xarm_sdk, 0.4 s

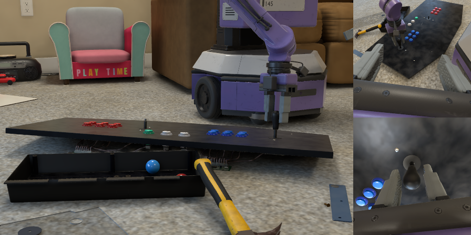R 502 -290 108, 10 -9 -99, 97 24 8, 40. L 429 64 340, -7 -94 -32, -93 18 -33, 94. Camera 1527 -1069 389, -89 41 -22, 42 91 -1
right.set_servo_cartesian([501.6, -289.8, 107.9, 175.6, 6.3, 103.5])
right.set_gripper_position(362)
left.set_servo_cartesian([429.4, 63.7, 339.6, -134.3, -62.6, -143.4])
left.set_gripper_position(850)

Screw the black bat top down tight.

right.set_servo_cartesian([501.3, -290.2, 108.1, 183.1, 7.2, 161.5])
right.set_gripper_position(1)
